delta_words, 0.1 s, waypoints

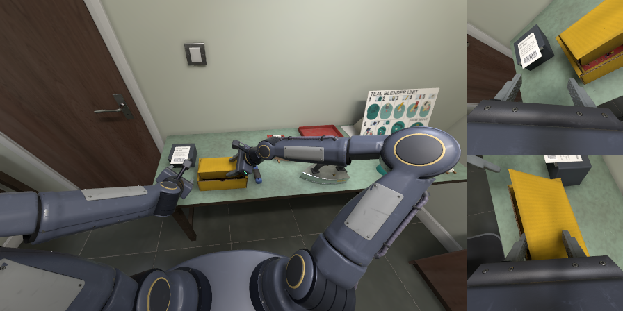R -12 532 423, -60 76 25, 14 -20 97, 61. L -210 509 364, -14 62 77, 78 55 -30, 84. Base. Camera 645, 0 73 68, 100 0 0

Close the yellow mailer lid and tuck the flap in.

R down 3 tipnear 2 close 2 L left 14 up 6 away 20 tipnear 5 cw 13 tipleft 11 B500500500
